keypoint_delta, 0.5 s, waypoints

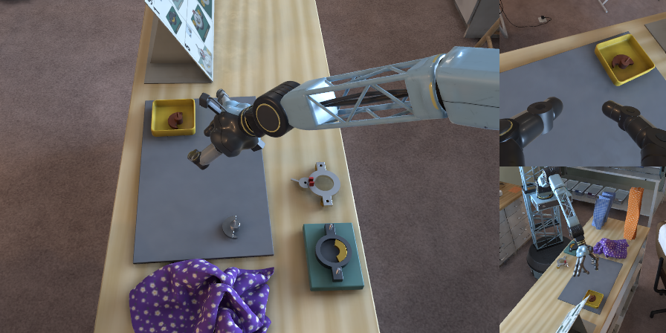R -89 843 704, -57 75 33, 41 -9 91, 50, tips 0 -38 176, 30 124 157, 0 35 178, -30 123 158. Camera 952, 1 80 60, 100 -2 0

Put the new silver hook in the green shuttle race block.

R575507347518514476501517473t500500500i500500500m500500500r500502498
